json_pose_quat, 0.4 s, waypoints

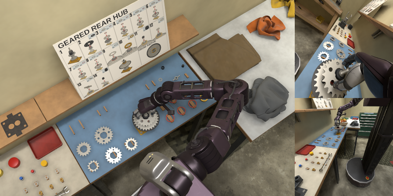R 391 -207 936, 1 2 -100, 47 88 2, 53, tips 14 9 105, 20 75 106, 5 74 105, -8 34 52, -17 33 46. Base. Camera 14 114 2256, 30 -26 -92, -67 -74 -1
{"arm": {"position": [0.391, -0.207, 0.936], "rotation": [0.004, 0.243, 0.970, 0.010], "gripper": 0.053, "thumb": [0.014, 0.009, 0.105], "index": [0.020, 0.075, 0.106], "middle": [0.005, 0.074, 0.105], "ring": [-0.008, 0.034, 0.052], "little": [-0.017, 0.033, 0.046]}, "base": [0.000, 0.000, 0.000]}

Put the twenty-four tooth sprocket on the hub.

{"arm": {"position": [0.391, -0.208, 0.933], "rotation": [0.004, 0.099, 0.995, 0.011], "gripper": 0.064, "thumb": [0.012, 0.002, 0.105], "index": [0.019, 0.079, 0.106], "middle": [0.005, 0.077, 0.105], "ring": [-0.008, 0.034, 0.051]}, "base": [0.001, 0.001, 0.000]}
